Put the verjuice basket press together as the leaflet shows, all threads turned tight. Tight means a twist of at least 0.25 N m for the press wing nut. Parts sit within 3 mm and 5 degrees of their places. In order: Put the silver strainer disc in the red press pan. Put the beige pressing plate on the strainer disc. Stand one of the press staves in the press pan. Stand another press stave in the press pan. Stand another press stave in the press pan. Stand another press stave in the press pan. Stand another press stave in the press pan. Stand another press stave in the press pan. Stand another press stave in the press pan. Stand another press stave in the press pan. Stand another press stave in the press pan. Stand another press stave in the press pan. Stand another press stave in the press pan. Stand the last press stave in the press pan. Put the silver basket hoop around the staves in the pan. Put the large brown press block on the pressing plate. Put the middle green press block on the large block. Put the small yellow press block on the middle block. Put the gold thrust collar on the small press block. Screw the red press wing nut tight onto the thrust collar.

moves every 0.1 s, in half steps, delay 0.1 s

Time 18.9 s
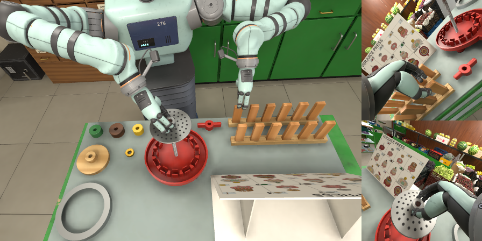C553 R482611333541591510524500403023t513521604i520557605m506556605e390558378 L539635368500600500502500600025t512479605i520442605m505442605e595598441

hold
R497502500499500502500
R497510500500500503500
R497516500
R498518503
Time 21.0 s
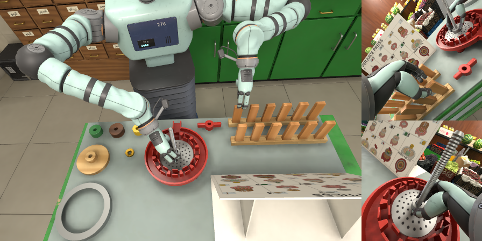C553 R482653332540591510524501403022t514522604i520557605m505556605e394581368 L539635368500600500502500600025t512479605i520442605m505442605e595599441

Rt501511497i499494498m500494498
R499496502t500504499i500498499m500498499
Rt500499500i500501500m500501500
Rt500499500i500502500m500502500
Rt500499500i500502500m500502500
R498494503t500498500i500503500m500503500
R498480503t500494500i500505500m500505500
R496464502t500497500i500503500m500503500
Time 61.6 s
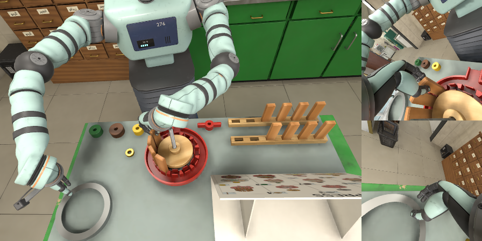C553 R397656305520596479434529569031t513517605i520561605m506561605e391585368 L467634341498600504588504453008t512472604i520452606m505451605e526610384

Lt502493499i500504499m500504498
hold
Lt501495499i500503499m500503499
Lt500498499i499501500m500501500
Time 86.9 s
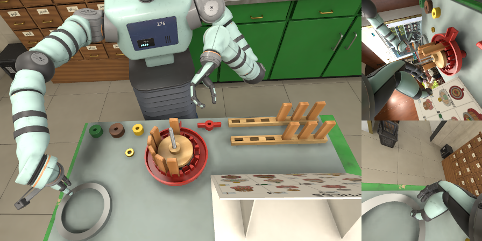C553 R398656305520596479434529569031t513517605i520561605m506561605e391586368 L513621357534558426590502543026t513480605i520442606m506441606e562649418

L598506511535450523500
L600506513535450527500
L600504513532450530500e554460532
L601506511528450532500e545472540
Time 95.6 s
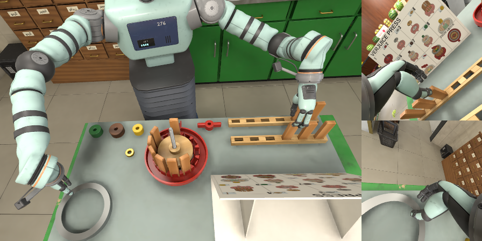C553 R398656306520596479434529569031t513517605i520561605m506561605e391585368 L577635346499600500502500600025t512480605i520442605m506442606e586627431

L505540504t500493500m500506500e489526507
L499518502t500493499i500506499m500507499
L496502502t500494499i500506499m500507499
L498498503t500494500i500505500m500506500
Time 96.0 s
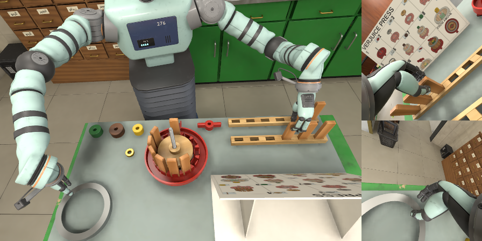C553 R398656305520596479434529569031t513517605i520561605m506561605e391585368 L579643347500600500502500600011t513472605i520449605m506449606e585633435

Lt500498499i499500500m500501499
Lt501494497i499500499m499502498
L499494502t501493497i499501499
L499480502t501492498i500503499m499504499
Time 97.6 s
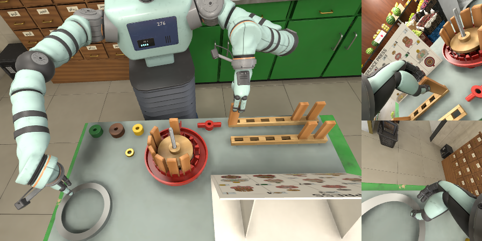C553 R398656305520596479434529569031t513517605i520561605m506561605e391585368 L529624355500600500500500600008t513471605i520449605m505450606e583616419

L376494522500470500500t499494498i499504499m500505498e439434416
L375494523500466503500e422420415
L376494522500466503500e404410422
L377496520499466502500e390394433
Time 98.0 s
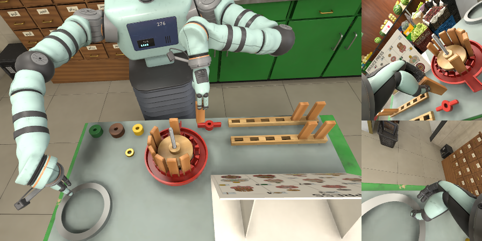C553 R398656305520596479434529569031t513517605i520561605m506561605e391585368 L502624359501600500478500597008t512471605i520450605m505451606e569601401

L380494517499466502500e374386449
L395494507500470503500e382410468
L417496493500478503500e400444482
L447500473499488502500e435478489
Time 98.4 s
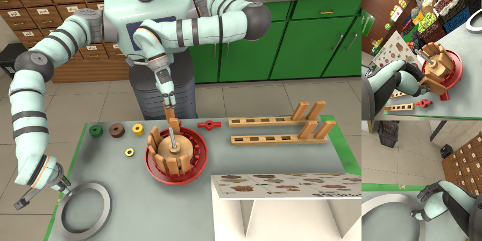C553 R397656305520596479434529569031t513517605i520561605m506561605e391585368 L475624360501600501454500589008t512472605i520450605m505451606e538574389

L473502456499496502500
L498500458
L513502464
L517502472
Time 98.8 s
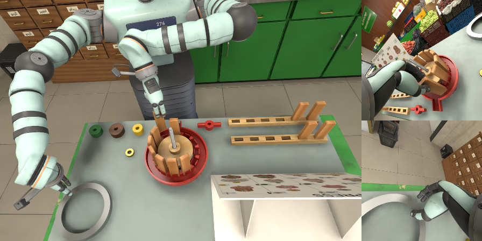C553 R397656305520596479434529569031t513517605i520561605m506561605e391585368 L472625351500600500452500588008t512472605i520450605m505451606e534577387

L515500481
L509498492
hold
hold
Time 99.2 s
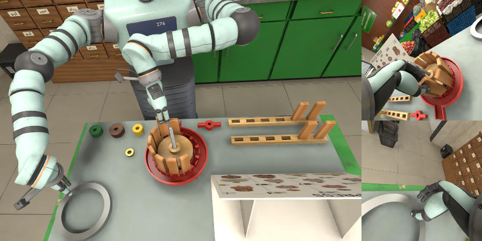C553 R397656305520596479434529569031t513517605i520561605m506561605e391585368 L474626348500600500452500588008t512472605i520450605m505451606e535579387

L502496501
hold
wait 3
L503500505500502500500
L505504504498504499500
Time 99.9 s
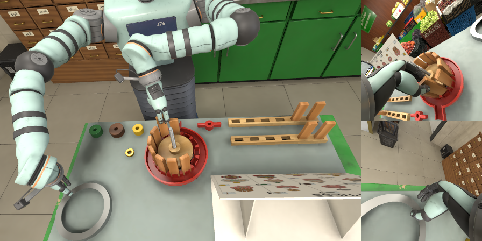C553 R397656305520596479434529569031t513517605i520561605m506561605e391585368 L474626348500600500452500588008t512472605i520450605m505451606e536579387

L505510504
L502516504499502502500
L500518503
L500520503
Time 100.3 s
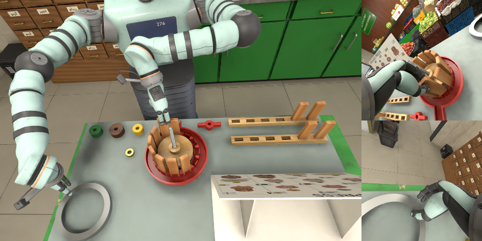C553 R397656305520596479434529569031t513517605i520561605m506561605e391585368 L475629348500600499454501589008t512472605i520450605m505451606e537581387

L503520502
L503520502
hold
L500500503
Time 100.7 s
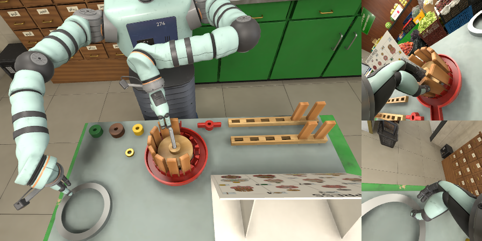C553 R397656305520596479434529569031t513517605i520561605m506561605e391585368 L475634348500600499454501589008t512472605i520450605m505451606e537584386

hold
L502498504
Lt501495499i500502500m500503499
L503496502t500498500i500501500m500501500
Lt500501500i500499500m500499500
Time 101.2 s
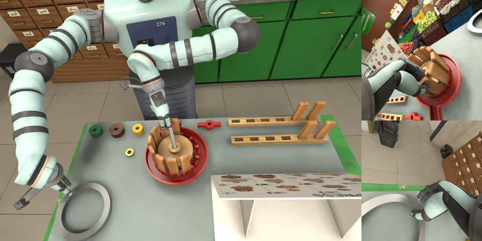C553 R397656305520596479434529569031t513517605i520561605m506561605e391585368 L475634348500600499454501589008t512472605i520450605m505451606e537584386

L500496503t500501500m500499500
L500494503t500502500i500498500m500498500
L500480503t500502500i500497500m500497500e500500500
L506462502t500505500i500494500m500493500e505486504
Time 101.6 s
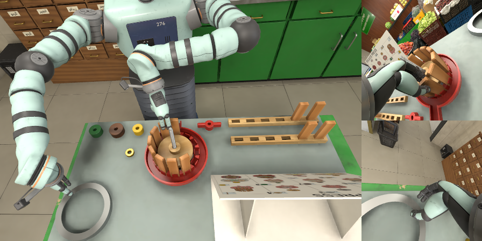C553 R397656305520596479434529569031t513517605i520561605m506561605e391585368 L475633348500600499454501589012t512474605i520449605m505449606e537584386

L528444507500502500500t500506500i500494500m500493500e528474512
L554438512500504500500m500495499e552472521
L589458517500508500500e588496531
L612484520500512500500e610526541
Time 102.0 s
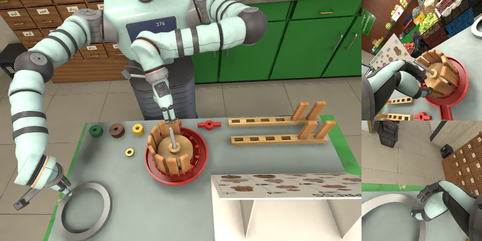C553 R397656305520596479434529569031t513517605i520561605m506561605e391585368 L480624349500600499456501590024t512479605i520443605m505443606e543579389

L622500520501514498500t501500500e616538553
L624506521501516498500e613544566
L622508520503516500500e606544579
L619506520501514498500e597540590
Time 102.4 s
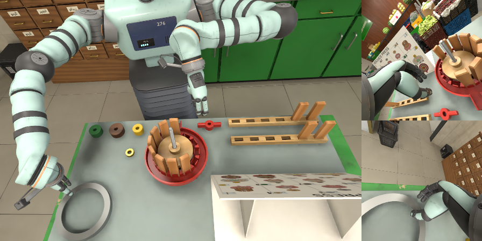C553 R398656305520596479434529569031t513517605i520561605m506561605e391585368 L506623353500600499466501594025t512480605i520442605m505442605e568585401

L619506520500514500500
L621508521500516500500
L621506521501516498500
L619506520501516498500
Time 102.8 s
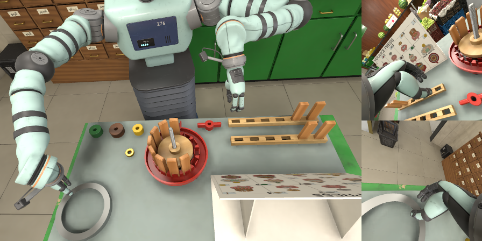C553 R398656305520596479434529569031t513517605i520561605m506561605e391585368 L533625357499600499477500597025t513480605i520442605m505442605e588592424

L618506519501516498500
L619506520501516498500
L619506520500516500500
L618506519498516499500
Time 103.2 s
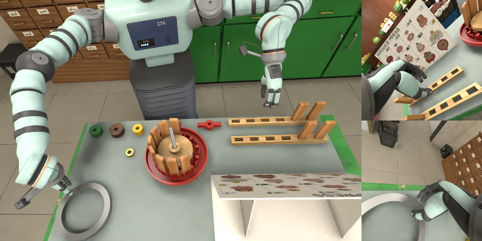C553 R398656305520596479434529569031t513517605i520561605m506561605e391585368 L563627362499600501490499600025t513480605i520442605m505442605e595585454

L616510521498514499500
L610520518500514500500
L586542514
L555564511500504497500t500496499i500503500m500502500
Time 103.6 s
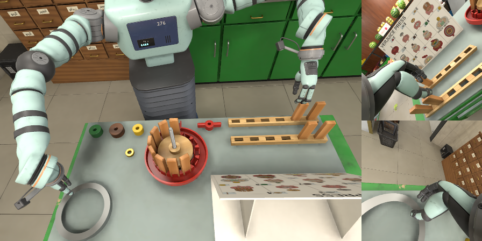C553 R398656306520596479434529569031t513517605i520561605m506561605e391586368 L588631365499600500501500600025t513480605i520442605m505442605e594579462

L523558506t500493499i500505500m500505500
L505538504t500494500i500505500
L496518505t500496500i500505500m500505500
Lt500497500i500505500m500505500
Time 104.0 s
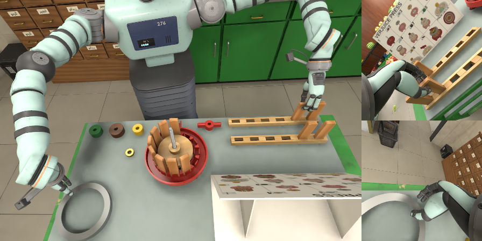C553 R398656305520596479434529569031t513517605i520561605m506561605e391586368 L593642366500600500502500600016t513474604i520446605m505446605e595582461

Lt500496500i500505500m500505500
Lt500496500i500506500m500505500
Lt500499500i500501500m500501500
L499494502t500495498i499502499m500501499
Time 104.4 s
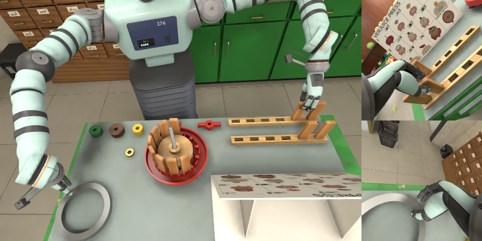C553 R398656305520596479434529569031t513517605i520561605m506561605e391585368 L593643366500600500502500600010t513473605i520451606m505450606e595582461

L499478502t501493497i499503498m500502498
L494458501t501492498i499505499m500504499
L473436492500496500500m500504499
L446426481500488500500
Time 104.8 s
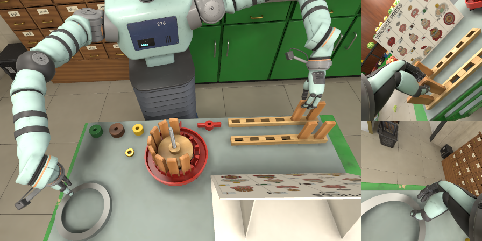C553 R398656305520596479434529569031t513517605i520561605m506561605e391586368 L593639366500600500502500600009t513472604i520451606m506450605e594580462

L416442467500478500500i499504498
L394464454502466501500
L384476447500460500500
L381480447498460499500e481542375
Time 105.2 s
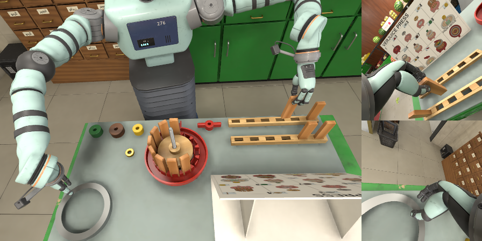C553 R398655306520596479434529569031t513517605i520561605m506561605e391586368 L576627359499600501485499599008t513472605i520452606m506451606e595586453

L380480449498460499500
L379480450500460500500
L380482451500460500500
L380482451498458499500
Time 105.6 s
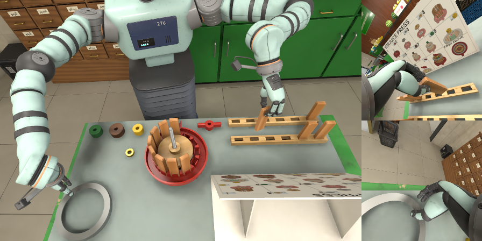C553 R398656305520596479434529569031t513517605i520561605m506561605e391585368 L550624347500600501457499590008t513472605i520451605m506451606e588592424

L380480451497458500500
L382480450497460500500
L382482450499460502500
L382486453499462502500
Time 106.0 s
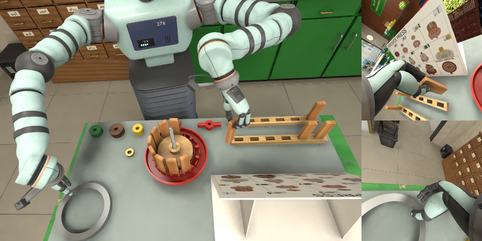C553 R398656305520596479434529569031t513517605i520561605m506561605e391585368 L524621335500600501431500572008t513472605i520451605m506451606e565585399

L391500457497468500500
L409518464497476500500e380512459
L446528478499486502500e427530476
L482532494
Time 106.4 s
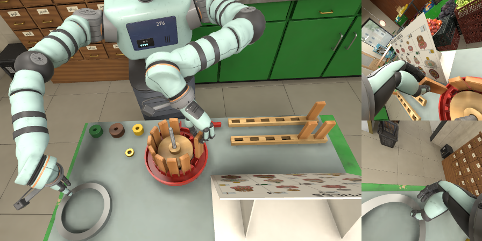C553 R397656305520596479434529569031t513517605i520561605m506561605e391585368 L500621324501600500415501553008t513472605i520451605m506451606e536580387

L502520501
hold
hold
hold
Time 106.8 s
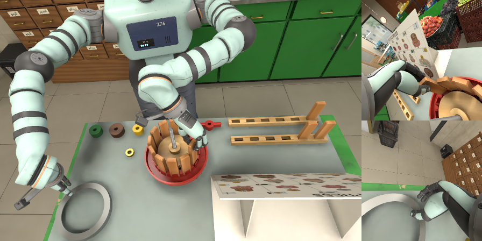C553 R398656305520596479434529569031t513517605i520561605m506561605e391585368 L498626323500600500414500552008t513472605i520451605m506451606e533583386

hold
L502498504
hold
R502496504
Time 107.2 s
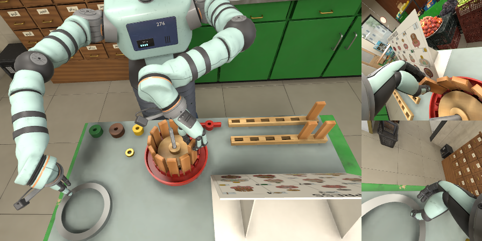C553 R397656305520596479434529569031t513517605i520561605m506561605e391585368 L497626323500600500414500552008t513472605i520451605m506451606e534583386

hold
hold
L502498504
L503500505502498501500
L505500504503496500500
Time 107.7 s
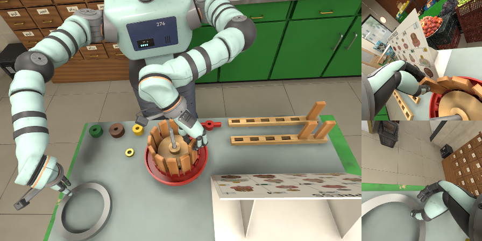C553 R397656305520596479434529569031t513517605i520561605m506561605e391585368 L498626323500600500414500552008t513472605i520451605m506451606e534583386

L505500504503496500500
L502506504
L502514504i500503499m499504498
L502518504
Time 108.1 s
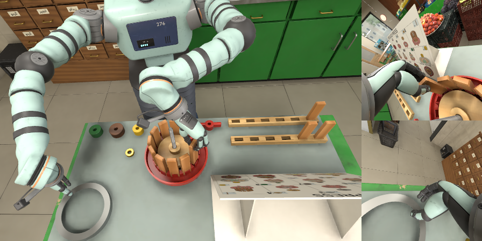C553 R397656305520596479434529569031t513517605i520561605m506561605e391585368 L498628323500600502413499550008t513472605i520451605m506451606e533584385

L502520504
L500520503
L500518503
L502510504
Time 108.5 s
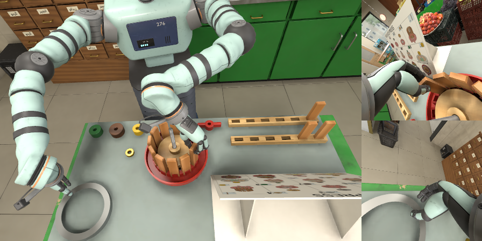C553 R397656305520596479434529569031t513517605i520561605m506561605e391585368 L498632324500600502413499550008t513472605i521451605m505451605e534586385

L502502504
hold
hold
Lt500496499i500502500m500502499
L502494504t500499500i500501500m500501500
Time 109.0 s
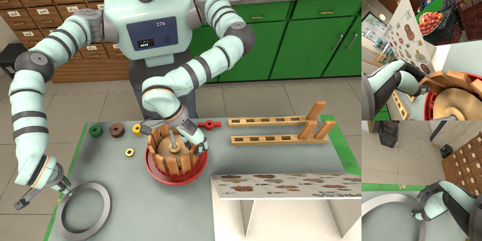C553 R397656305520596479434529569031t513517605i520561605m506561605e391585368 L498634324500600502413499550008t513472605i521451605m505451605e534587385

Lt500501500i500499500m500499500
L502494504t500502500i500498500m500498500
L500480503t500502500i500497500m500497500
L505460504t500503500i500497500m500497500
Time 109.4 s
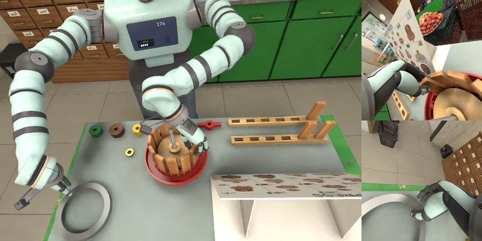C553 R397656305520596479434529569031t513517605i520561605m506561605e391585368 L498634324500600502413499550011t513474605i521450606m505450606e534587385

L528444510500506500500t500506500i500492500m500493500
L559440516499514502500
L593462525499526502500i499495500e602506529
L616488531500536500500e626538544
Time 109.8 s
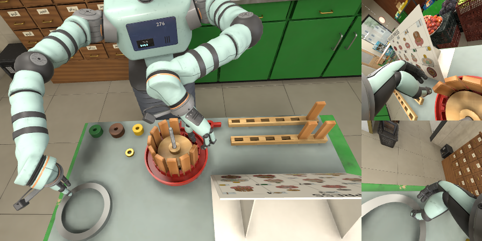C553 R397656305520596479434529569031t513517605i520561605m506561605e391585368 L504623325500600502416499554022t513478605i521444606m505444605e541581388

L625502532500540500500
L624508530500542500500
L622508530500542500500
L620508531500542500500
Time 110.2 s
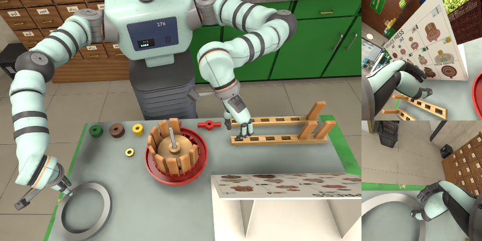C553 R398656305520596479434529569031t513517605i520561605m506561605e391585368 L530623331500600501436499576025t513480605i520442606m505442605e569590401

L622508533500542500500
L622510533500544500500
L622510533500544500500
L622508530498542499500
